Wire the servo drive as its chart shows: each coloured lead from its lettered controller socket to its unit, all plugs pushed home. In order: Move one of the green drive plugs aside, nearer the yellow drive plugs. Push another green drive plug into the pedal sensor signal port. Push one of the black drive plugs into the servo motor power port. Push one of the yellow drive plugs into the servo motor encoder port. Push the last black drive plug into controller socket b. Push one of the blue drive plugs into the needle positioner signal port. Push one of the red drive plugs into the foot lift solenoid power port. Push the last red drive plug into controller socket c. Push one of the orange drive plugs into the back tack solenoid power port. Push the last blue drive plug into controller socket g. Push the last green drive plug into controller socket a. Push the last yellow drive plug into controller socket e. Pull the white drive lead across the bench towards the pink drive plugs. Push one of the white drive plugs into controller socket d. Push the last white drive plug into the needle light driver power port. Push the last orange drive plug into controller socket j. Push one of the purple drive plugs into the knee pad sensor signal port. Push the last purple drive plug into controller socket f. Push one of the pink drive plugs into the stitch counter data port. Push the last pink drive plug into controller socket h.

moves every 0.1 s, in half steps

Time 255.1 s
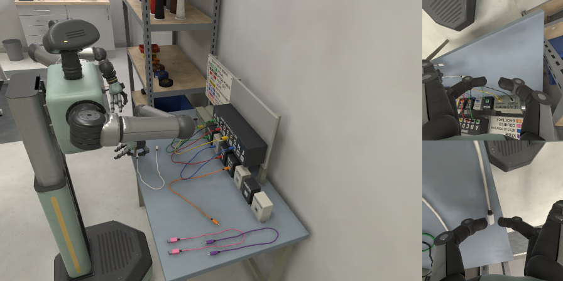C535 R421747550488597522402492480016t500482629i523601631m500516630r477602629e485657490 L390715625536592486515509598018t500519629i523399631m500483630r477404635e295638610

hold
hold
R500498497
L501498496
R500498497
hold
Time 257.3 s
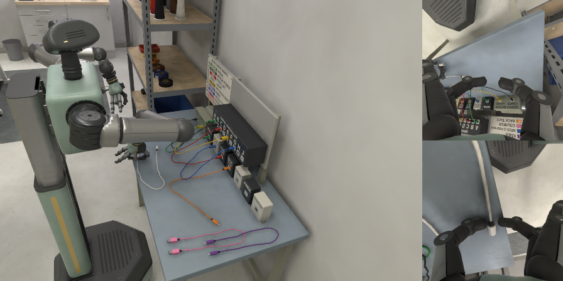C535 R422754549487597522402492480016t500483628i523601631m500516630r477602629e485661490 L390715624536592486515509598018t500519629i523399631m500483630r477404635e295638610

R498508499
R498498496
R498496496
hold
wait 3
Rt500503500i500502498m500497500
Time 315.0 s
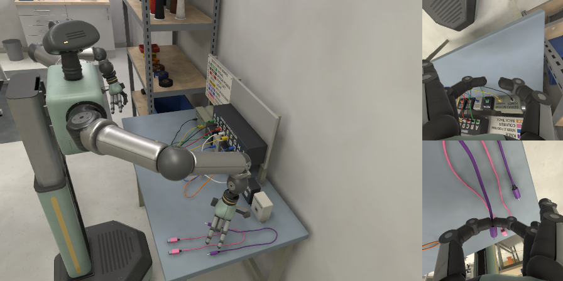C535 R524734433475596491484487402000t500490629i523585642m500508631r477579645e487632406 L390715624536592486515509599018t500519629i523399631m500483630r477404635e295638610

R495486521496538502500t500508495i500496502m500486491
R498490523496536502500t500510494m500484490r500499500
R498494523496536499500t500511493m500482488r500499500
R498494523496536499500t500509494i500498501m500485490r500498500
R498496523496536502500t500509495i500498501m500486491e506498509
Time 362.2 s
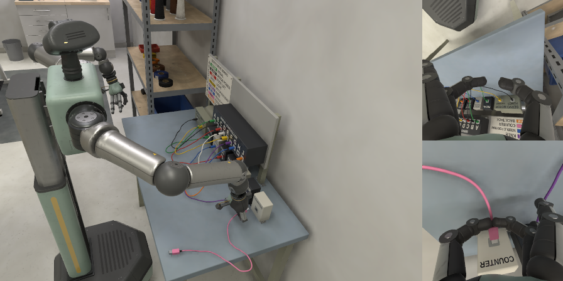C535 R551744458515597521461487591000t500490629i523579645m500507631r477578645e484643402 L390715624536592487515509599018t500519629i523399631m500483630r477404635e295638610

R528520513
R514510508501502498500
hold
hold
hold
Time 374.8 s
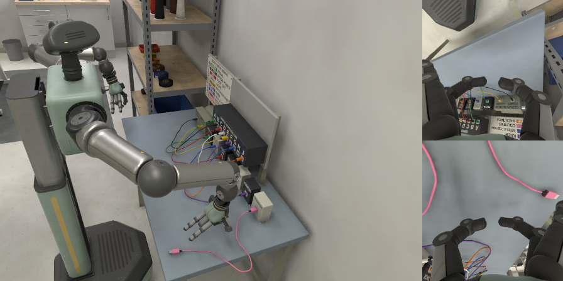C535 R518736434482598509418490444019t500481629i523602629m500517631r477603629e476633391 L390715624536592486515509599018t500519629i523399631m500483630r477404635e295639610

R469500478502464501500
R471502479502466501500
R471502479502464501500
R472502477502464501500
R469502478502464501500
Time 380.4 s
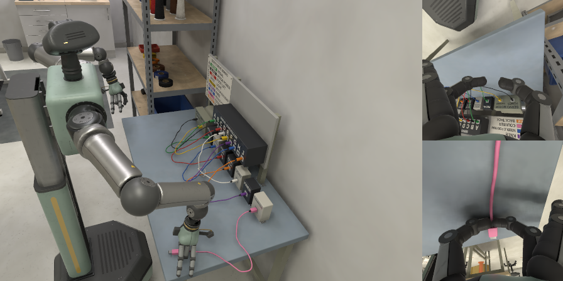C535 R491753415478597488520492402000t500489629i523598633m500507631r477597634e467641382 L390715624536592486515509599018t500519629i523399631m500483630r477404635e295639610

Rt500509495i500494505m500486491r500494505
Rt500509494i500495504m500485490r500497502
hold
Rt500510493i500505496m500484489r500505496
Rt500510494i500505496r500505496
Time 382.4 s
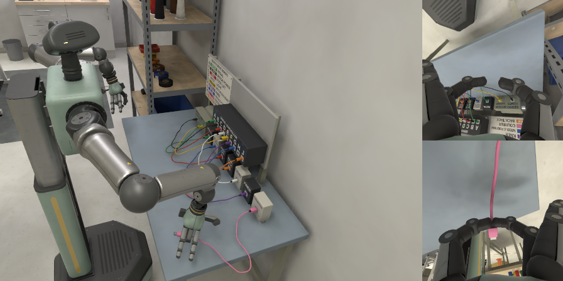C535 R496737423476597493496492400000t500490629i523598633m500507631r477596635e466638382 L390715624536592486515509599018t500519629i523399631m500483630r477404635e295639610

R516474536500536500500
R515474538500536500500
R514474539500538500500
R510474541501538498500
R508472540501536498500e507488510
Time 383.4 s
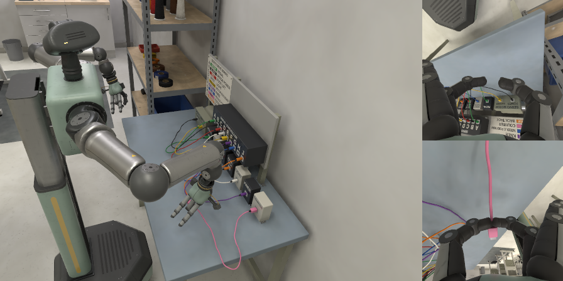C535 R502722447479597510432492427000t500490629i523598633m500507631r477596635e472633387 L390715624536592486515509599018t500519629i523399631m500483630r477404635e295639610

R501472540500536500500
R498474540500536500500
R499472543500536500500
R499472543500536500500
R500474542500538500500
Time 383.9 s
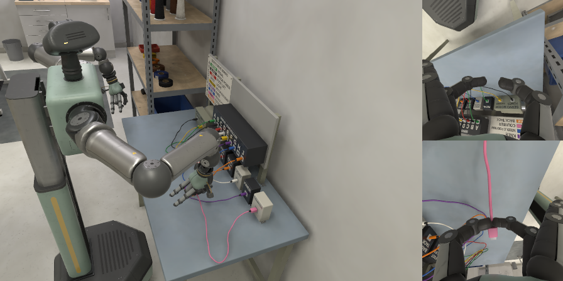C535 R502715459483597515411492455000t500490629i523598633m500507631r477596635e473631389 L390715624536592486515509599018t500519629i523399631m500483630r477404635e295639610

R501474543500538500500
R501474543500536500500
R503476544500536500500
R506478543503536500500
R506478543503536500500
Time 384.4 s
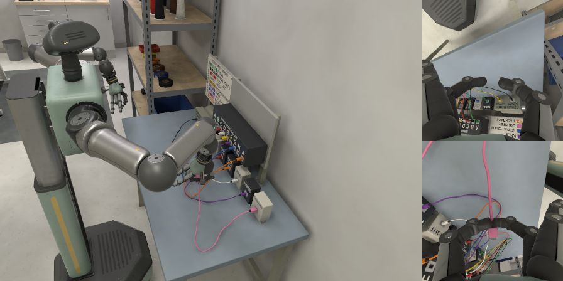C535 R504709471490597521401492489000t500490629i523598633m500507631r477596635e476629392 L390715624536592486515509598018t500519629i523399631m500483630r477404635e295639610

R507478545500536500500
R510482544500538500500e519482531
R512484545500538500500
R513484544500536500500
R516486543500536500500
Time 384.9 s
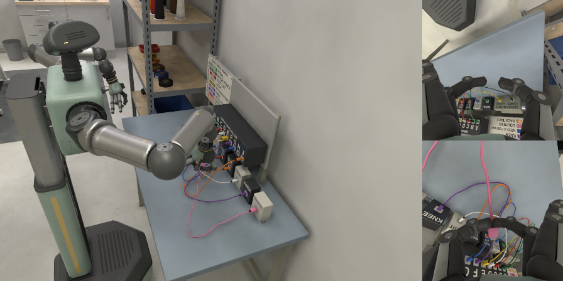C535 R508705484497598522403492524000t500490629i523598633m500507631r477596635e482625400 L390715624536592486515509598018t500519629i523399631m500483630r477404635e295639610

R517488544500536500500
R517490544500536500500
R520492544500536500500
R521494542500538500500e519480546
R523496541500538500500e516472546
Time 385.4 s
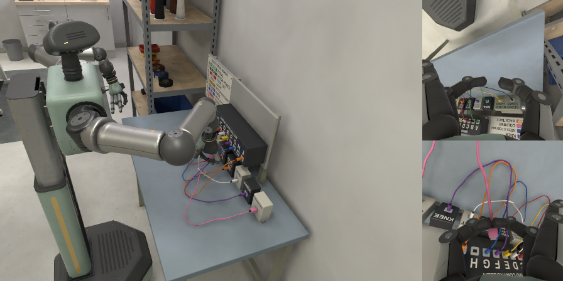C535 R514703496504598521418492556000t500490629i523598633m500507631r477596635e488622411 L390715624536592486515509599018t500519629i523399631m500483630r477404635e295639610

R525494540500536500500e517480549
R528498540500536500500e518490550
R529504538500536500500
R532508535502536501500
R532510530502538501500
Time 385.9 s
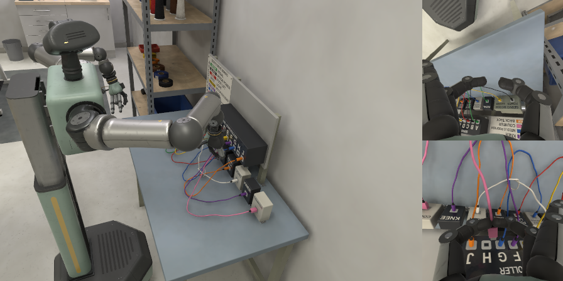C535 R523704507510598518442491581000t500490629i523598633m500507631r477596635e492620425 L390715624536592486515509598018t500519629i523399631m500483630r477404635e295639610

R533514526501536498500
R534518522500532500500
R537520517500522500500
R535522513
R523514506501502498500
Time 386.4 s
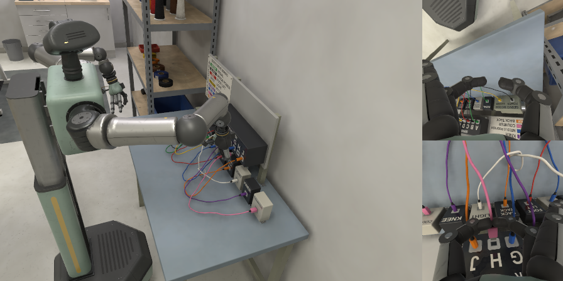C535 R532709513513598515460492591000t500490629i523598633m500507631r477596635e495623435 L390715624536592486515509598018t500519629i523399631m500483630r477404635e295639610

hold
R497498498
hold
hold
hold
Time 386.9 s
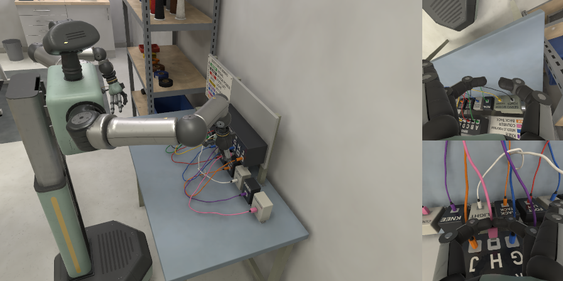C535 R533710513514598515460491591000t500490629i523598633m500507631r477596635e496623435 L390715624536592486515509598018t500519629i523399631m500483630r477404635e295639609

R503498500499500502500
R506498499
R506498502498500503500
R508498503497502505500
R510496503
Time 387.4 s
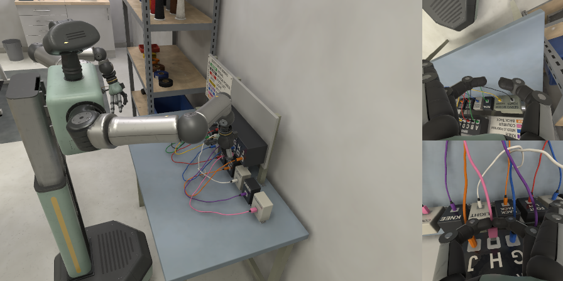C535 R535709514511598513461492592000t500490629i523598633m500507631r477596635e496623439 L390715624536592486515509598018t500519629i523399631m500483630r477404635e295639609

R509496501498500503500
R509498501
R507498500
R507498500
R507498500
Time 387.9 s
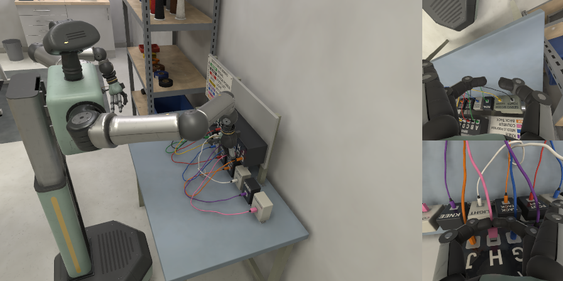C535 R537709515510599512461492592000t500490629i523598633m500507631r477596635e496623442 L390715624536592486515509598018t500519629i523399631m500483630r477404635e295639609

R507500500
R507500500
R507498500
R509498501
R509498501
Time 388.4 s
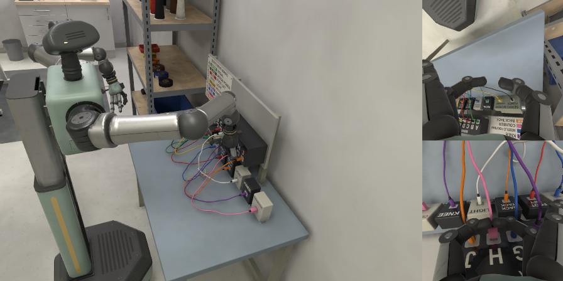C535 R539709515510599512461492592000t500490629i523598633m500507631r477596635e496623444 L390715624536592486515509598018t500519629i523399631m500483630r477404635e295639610

R510498503
R510498503
R512496504
R515498503
R518498506
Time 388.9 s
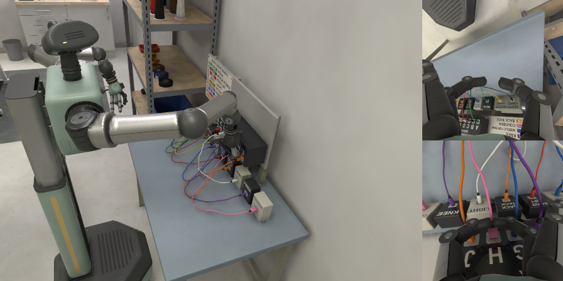C535 R540709516510599512461493592000t500490629i523598633m500507631r477596635e497624446 L390715624536592486515509598018t500519629i523399631m500483630r477404635e295639610

R520496507
R523496506i500505496r500505496
R526498509
R524498507
R526498509i500504496r500504496
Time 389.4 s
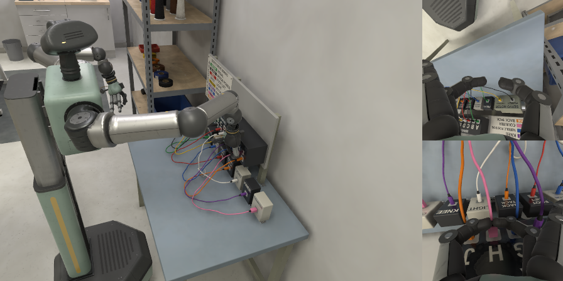C535 R541709516509599512461493592000t500490629i523601630m500507631r477600631e497624448 L389715624536592487515508598018t500519629i523399631m500483630r477404635e295639610

R529498511t500508495i500504496r500504496
R504502501500500500500i500504496r500504496
hold
hold
Ri500504496r500504496
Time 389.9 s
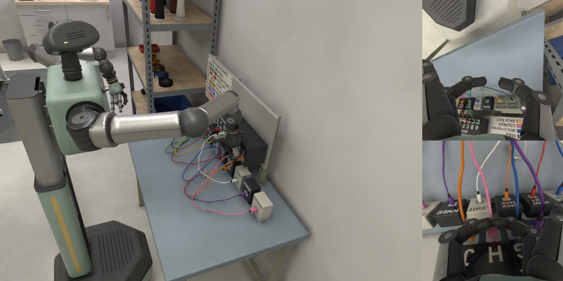C535 R541709516509599511461493592000t500489629i523603629m500507630r477601630e497624447 L390715624536592486515509598018t500519629i523399631m500483630r477404635e295639610

Rr500504496
Ri500503497
R506498502503500500500t500499500i500499500m500504500r500502498
R506496502t500495500m500508500r500502498
Rt500492501m500512500
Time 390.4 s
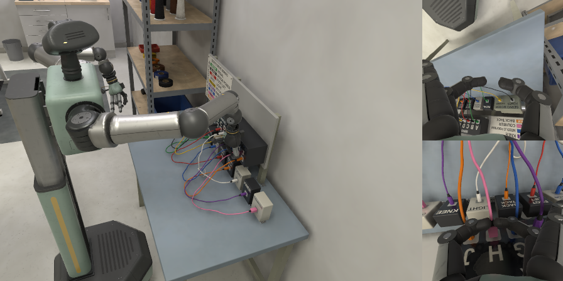C535 R541709516509599512461492592006t500488628i523600631m500511630r477601630e497624447 L390715624536592486515509598018t500519629i523399631m500483630r477404635e295639610

Rt500491501i500502499m500511500
Rt500491501i500502498m500505500
Ri500504497m500500501
Rt500494502i500502498
Rm500498500
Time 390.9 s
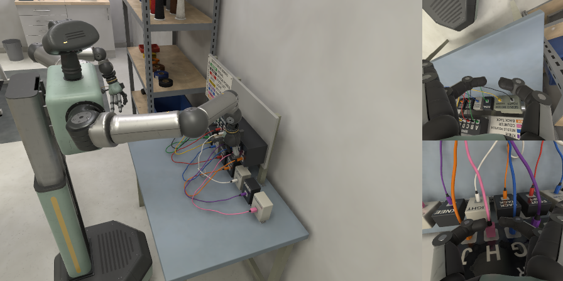C535 R541709517509599512461492592018t500482628i523602630m500517631r477601630e497624447 L390715624536592486515509599018t500519629i523399631m500483630r477404635e295639610

R506498495m500498500
R506498495i500502498
R506496495
R505494493t500497503
R503488492
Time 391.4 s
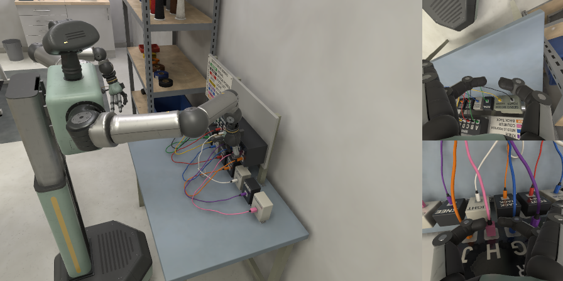C535 R541708517509599512462492592017t500480629i523600631m500516631r477601630e497623447 L390715624536592486515509598018t500519629i523399631m500483630r477404635e295639610

R500474490e495476497
R488462486500498500500t500499501e490462486
R457454477502494497500t500502499i500503497e487460459
R431454463503490495500t500503499e480456432
R422474444503488495500e477470415
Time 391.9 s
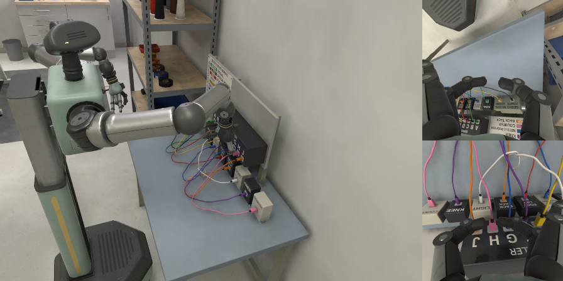C535 R531698511512598514457492590017t500480630i523600631m500516631r477601630e493614437 L390715624536592486515509598018t500519629i523399631m500483630r477404635e295639609

R425496429503486495500t500502499
R436510417503484495500
R445514412503484495500t500501499
R450518408503486495500
R452518406503486495500
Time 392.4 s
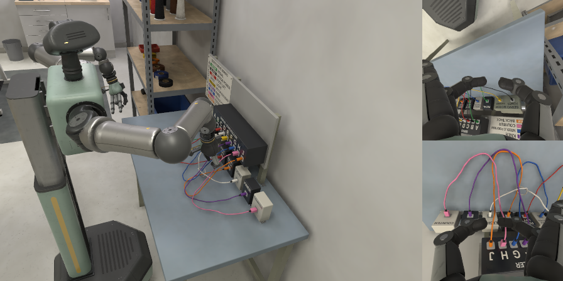C535 R515702488515597520444492582016t500482629i523600631m500516631r477601630e485617408 L390715624536592486515509598018t500519629i523399631m500483630r477404635e295639610

R452518406503486495500e440532398
R453520407502486497500
R453520407502486497500
R453520407503486495500
R453518407503486495500
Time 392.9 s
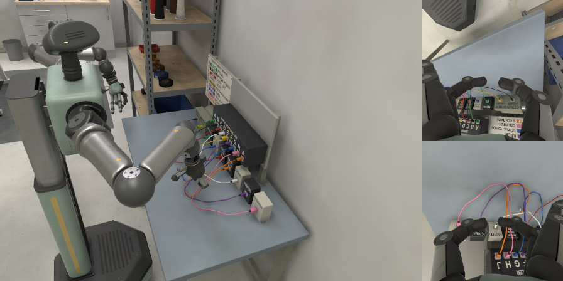C535 R502707463516595526433492573016t500482629i523600631m500516631r477601630e464631380 L390715624536592486515509598018t500519629i523399631m500483630r477404635e295639610

R453520405503486495500
R450520408503486495500
R449520410505486496500e372564452
R449520410504486498500e371540464
R448518411502486497500e373514475
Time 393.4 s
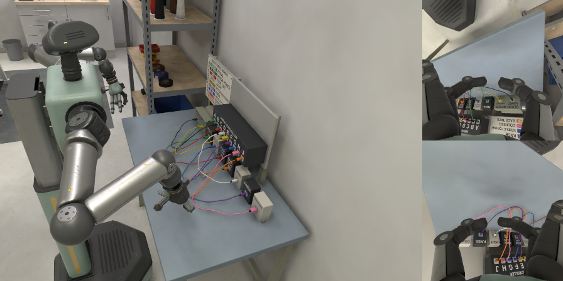C535 R488713438516593533423491563016t500482629i523600631m500516631r477601630e429649364 L390715624536592486515509599018t500519629i523399631m500483630r477404635e295639610

R446518414502488497500e370488483
R447516420504490498500e383468492
R458512435501492498500e411470500
R472508453501494498500e444480502
R489504477
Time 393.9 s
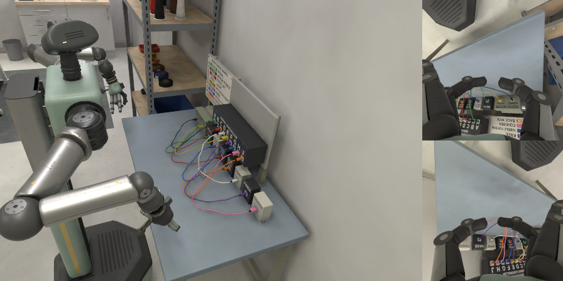C535 R477716421515592537418491557016t500482629i523600631m500516631r477601630e402644362 L390715624536592487515509599018t500519629i523399631m500483630r477404635e295638610

R497502493
hold
hold
hold
hold
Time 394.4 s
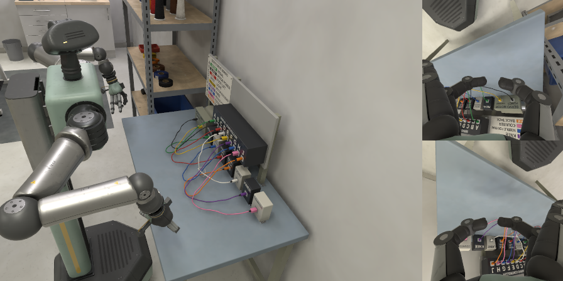C535 R477716420515592537418491557016t500482629i523600631m500516631r477601630e401643363 L390715624536592487515509599018t500519629i523399631m500483630r477404635e295638610

hold
hold
hold
hold
hold
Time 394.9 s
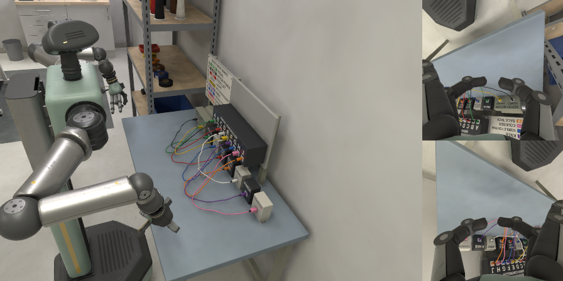C535 R477716420515592537418491557016t500482629i523600631m500516631r477601630e401644363 L390715624536592487515509599018t500519629i523399631m500483630r477404635e295638610

done
